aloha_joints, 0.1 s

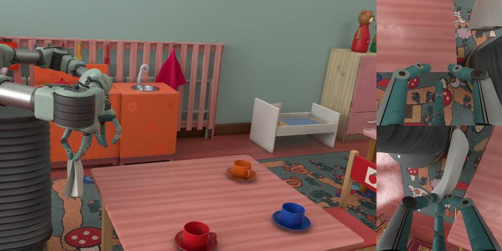R joints 89 49 -91 125 141 -117 137, 342 -223 610, -25 -5 -97, 90 -37 -22, 1, tips 0 -12 145, 5 5 143, -6 3 143. L joints 84 34 -99 99 -92 54 -108, 496 21 558, 0 -59 -81, -87 -40 30, 40, tips 0 28 146, 24 -14 146, -24 -14 147. Torso joints 19. Camera 160 -1449 1128, 40 87 -31, 92 -39 8
[1.465, 0.595, -1.732, 1.731, -1.609, 0.942, -1.877, 0.28, 0.000, 0.028, 0.146, 0.024, -0.014, 0.146, -0.024, -0.014, 0.147, 1.552, 0.861, -1.581, 2.184, 2.465, -2.048, 2.394, 0.00, 0.000, -0.012, 0.145, 0.005, 0.005, 0.143, -0.006, 0.003, 0.143, 0.019]

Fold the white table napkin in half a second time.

[1.465, 0.595, -1.732, 1.731, -1.609, 0.942, -1.877, 0.28, 0.000, 0.027, 0.146, 0.024, -0.014, 0.146, -0.024, -0.014, 0.147, 1.531, 0.859, -1.579, 2.179, 2.442, -2.042, 2.387, 0.00, 0.000, -0.002, 0.140, -0.004, -0.002, 0.137, 0.003, -0.002, 0.138, 0.019]
